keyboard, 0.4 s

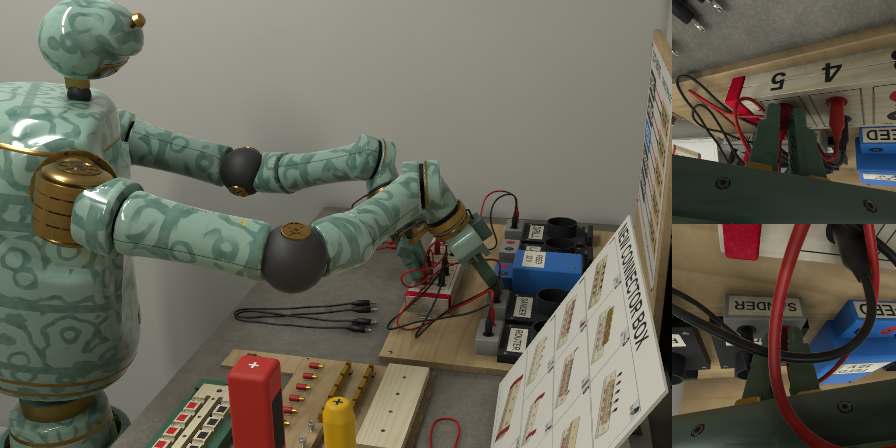R 238 567 1247, 56 82 6, -12 1 99, 9. L 123 566 1298, 35 83 -44, 77 1 63, 9. Base. Camera 625, -1 34 94, 100 3 0

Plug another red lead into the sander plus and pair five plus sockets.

R> a4 r6 z15 L> a2 r5 w2 z15
